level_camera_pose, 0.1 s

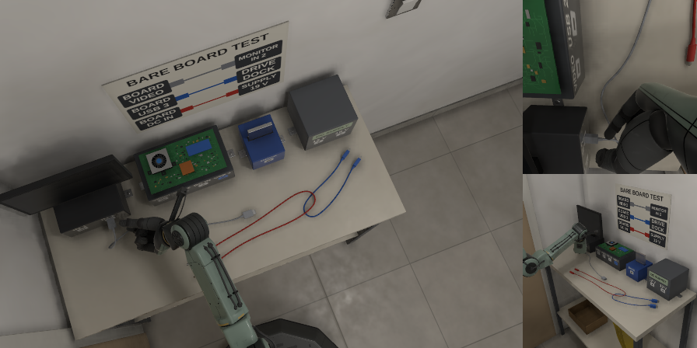R -359 1323 205, -95 24 20, 20 96 -21, 7, tips 20 37 149, 21 75 150, 8 52 90, -13 48 79. Camera 1418, 0 97 26, 100 0 0
R410831301405524520520596479007t500500500i500500500m500500500r500500500

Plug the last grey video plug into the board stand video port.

R411826299406526520523595480007i500501500
